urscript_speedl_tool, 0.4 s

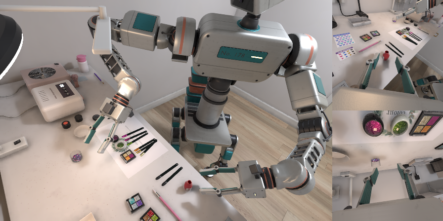R -212 558 400, -42 62 -67, 85 -1 -53, 67. L 203 566 277, -85 50 13, 16 0 99, 56. Camera 633, 7 66 74, 99 -11 0

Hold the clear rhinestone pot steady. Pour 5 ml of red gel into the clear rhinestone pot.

speedl(in_tool([-0.005, -0.062, 0.010, 0.17, 0.00, 0.11]), a=5) # right
rq_move(136) # right
speedl(in_tool([-0.001, -0.001, 0.000, 0.00, 0.00, 0.00]), a=5) # left
rq_move(155) # left
